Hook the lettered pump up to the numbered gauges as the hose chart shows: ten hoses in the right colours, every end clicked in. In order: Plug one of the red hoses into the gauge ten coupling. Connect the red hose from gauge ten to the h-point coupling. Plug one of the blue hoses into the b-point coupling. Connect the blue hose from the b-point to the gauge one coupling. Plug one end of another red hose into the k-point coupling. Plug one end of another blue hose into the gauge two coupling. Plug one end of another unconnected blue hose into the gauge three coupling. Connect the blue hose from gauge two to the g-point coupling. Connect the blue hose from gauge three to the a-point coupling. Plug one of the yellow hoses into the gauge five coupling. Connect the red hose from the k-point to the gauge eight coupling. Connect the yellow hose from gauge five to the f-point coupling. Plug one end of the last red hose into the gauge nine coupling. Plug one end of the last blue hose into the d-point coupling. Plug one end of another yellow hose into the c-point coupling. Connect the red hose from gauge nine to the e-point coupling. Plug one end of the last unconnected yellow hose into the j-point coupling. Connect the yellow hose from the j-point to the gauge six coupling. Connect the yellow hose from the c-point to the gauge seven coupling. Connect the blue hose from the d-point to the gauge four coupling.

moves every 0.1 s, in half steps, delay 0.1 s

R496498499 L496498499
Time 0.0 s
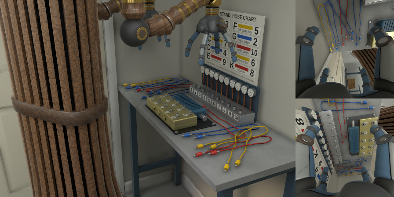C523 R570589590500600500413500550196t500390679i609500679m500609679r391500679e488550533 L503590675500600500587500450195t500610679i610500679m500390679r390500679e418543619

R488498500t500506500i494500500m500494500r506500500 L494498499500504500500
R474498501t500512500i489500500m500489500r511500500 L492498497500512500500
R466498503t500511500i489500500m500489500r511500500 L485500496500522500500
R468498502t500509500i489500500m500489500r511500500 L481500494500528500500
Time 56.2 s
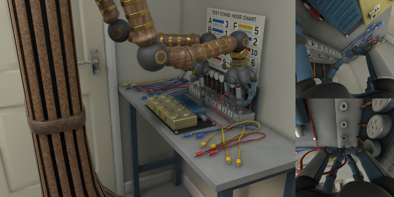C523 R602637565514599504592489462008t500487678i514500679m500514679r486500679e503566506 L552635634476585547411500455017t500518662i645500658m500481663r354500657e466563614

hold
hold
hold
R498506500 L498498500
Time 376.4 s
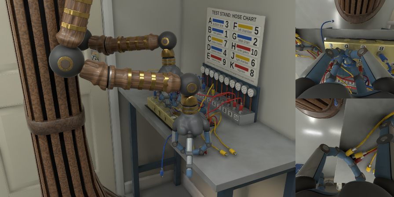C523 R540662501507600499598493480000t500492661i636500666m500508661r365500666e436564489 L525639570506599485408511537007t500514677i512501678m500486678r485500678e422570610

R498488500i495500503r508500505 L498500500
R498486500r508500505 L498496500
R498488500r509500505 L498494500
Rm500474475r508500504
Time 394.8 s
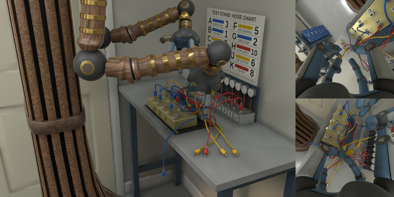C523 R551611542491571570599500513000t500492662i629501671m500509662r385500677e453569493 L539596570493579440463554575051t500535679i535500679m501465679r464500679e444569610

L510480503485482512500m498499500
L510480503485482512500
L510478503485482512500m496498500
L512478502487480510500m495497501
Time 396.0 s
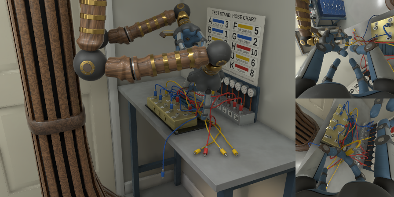C523 R551611542491571570599500513000t500492662i629500671m500509662r385500677e453569493 L547586567509557418426559533052t500535679i535500679m499464679r464500679e440569612

L505536461m501500500
L503536465
L500528472
L499522478
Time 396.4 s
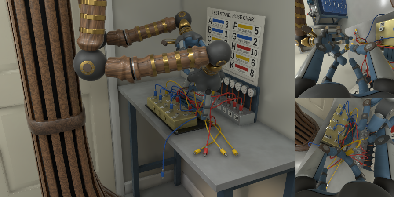C523 R551611542491571570599500513000t500492662i629500671m500509662r385500677e453569493 L549593559510556418425558530052t500535679i535500679m500464679r464500679e439570611

L500516484
L499510490
L497504494
hold
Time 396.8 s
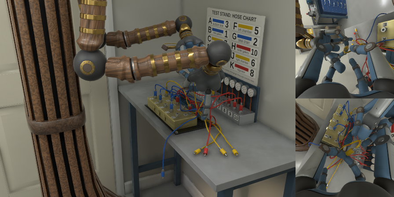C523 R551611542491571570599500513000t500492662i629500671m500509662r385500677e453569493 L549597555510556418425558530052t500535679i535500679m500464679r464500679e438570611

hold
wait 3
R496498503 L498502500
hold
R496498501 L496500503
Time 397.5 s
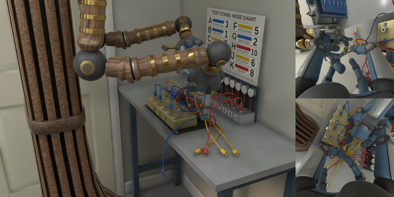C523 R551611542491571570599500513000t500492662i629500671m500509662r385500677e453569493 L549597555510556418425558530052t500535679i535500679m500464679r464500679e438570611

hold
hold
hold
L500510484t500495500i495500500m500504500r504500500
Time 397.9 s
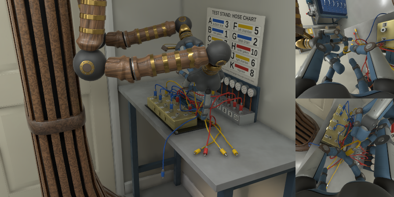C523 R550611542491571570599500513000t500492662i629500671m500509662r385500677e453568493 L549597555510556418425558530052t500535679i535500679m500464679r464500679e438570611

L500522470i494500500m500505500r505500500
L500526468t500495500i494500500m500505500
L500522472t500495500i494500499m500505500r505500500
L499516480t500495500i494500500m500505500r505500500
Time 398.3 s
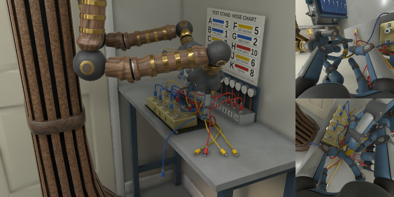C523 R550611542491571570599500513000t500492662i629500671m500509662r385500677e453568493 L549602549510556418425558530042t500530679i530500679m500468679r469500679e438570610

L498512488t500495500i494500500m500505500r505500500
Lt500495500i495500500m500505500r505500500
L498500500t500495500i494500500m500505500r505500500
Lt500495500i494500500m500505500r505500500
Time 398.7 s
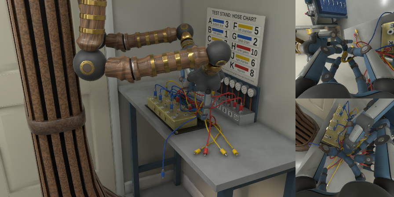C523 R550611542491571570599500513000t500492662i629500671m500509662r385500677e453568493 L550604547510556418425558530030t500524679i523500679m500474679r474500679e438570610

Lt500495500i494500500m500505500r505500500
Lt500495500i494500500m500506500r506500500
Lt500495500i494500500m500506500r506500500
Lt500495500i498500499m500506500r506500500
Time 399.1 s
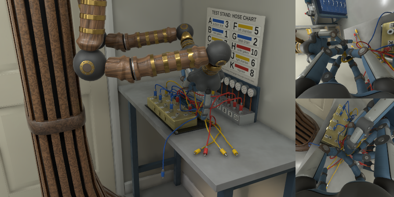C523 R550611542491571570599500513000t500492662i629500671m500509662r385500677e453568493 L550604547510556418425558530018t500518679i518500680m500480679r480500679e438570610

Lt500495500m500506500r506500500
Lt500500499m500502499r506500499
Lt500494496i489500495m500510495r508500495
Lt500483490i474500485m500525484r523500485
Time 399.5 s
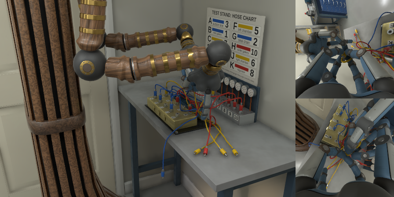C523 R550611542491571570599500513000t500492662i629500671m500509662r385500677e453568493 L550604547510556418425558530013t500516680i518500680m500483680r485500680e438570610

Lt500477485i466500477m500532477r530500477
Lt500478486i468500478m500531478r530500479
hold
Lt500479487
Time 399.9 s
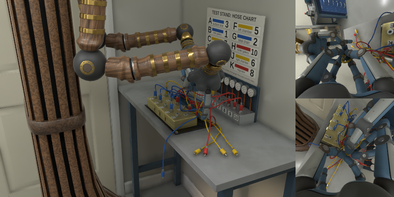C523 R551611542491571570599500513000t500492662i629500671m500509662r385500677e453569493 L550605547510556418425558530009t500513678i515500679m500485679r486500678e438570610

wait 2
Rt500509493m500485489
R496500501t500499500m500499500
R498502498m500501500
R497504496t500498500m500502500
R498514484t500498500m499503500
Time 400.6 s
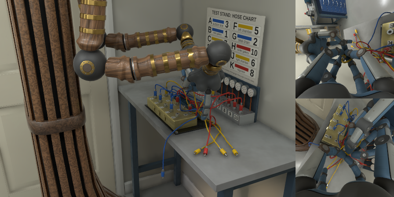C523 R551612541491571570599500513000t500490662i629500671m501510662r385500677e453569493 L550605547510556418425558530009t500513678i515500679m500485679r486500678e438570610

R502518467t500497500m499503500
R506500451t500493500i507500495m500507500r487500494
R506476441t500493500m500507500r483500491
R506466441t500495501i513500490r480500488
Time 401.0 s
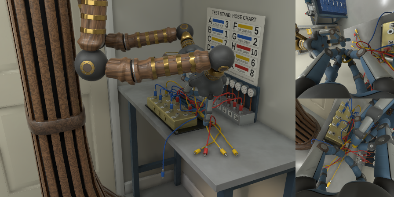C523 R552613533491570570599500513010t500485662i631500670m500514662r378500674e454569493 L550604547511556418425559530008t500513678i515500679m500485678r486500678e438570610

R505466447i510500492m500503501r484500489 Lm502530479
R505474459i509500493r486500490
R502482473t500499500r490500492
R500488488i505500496
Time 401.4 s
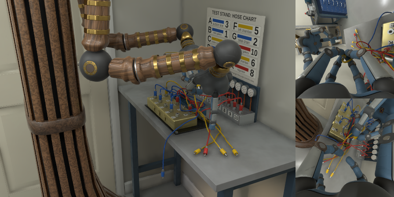C523 R553607522491570570599500513017t500482663i641500662m500519663r358500661e457569494 L550604547511556418425558530008t500513678i515500679m500485678r486500678e438570610

R497492494i504500496
hold
hold
Ri504500496
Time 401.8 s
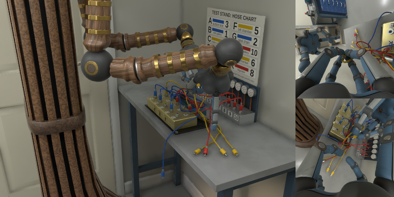C523 R553605520491570570599500513018t500481663i643500661m500519663r355500658e459569494 L550604547510556418425558530008t500513678i515500679m500485678r486500678e438570610

Ri503500497
R498500500498500500500
R497510494494506501500 L493500505504504497500
R494520487488512502500i503500497 L489500512507510495500
R489530481482516504500 L488500514509514495500
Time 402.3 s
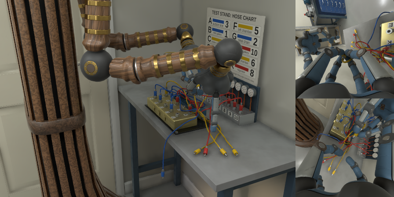C523 R553607519492573568600501510018t500481663i641500662m500519663r354500658e458569494 L549605547509557419426559533008t500513678i515500679m500485678r486500678e438570610

R491538475476520505500i503500497 L486502516511516494500
R490542473474522505500i503500497 L482504519513516494500
R490544473474522505500i503500497 L482502519515518492500
R490546473474522503500i506500494 L482502519515520492500
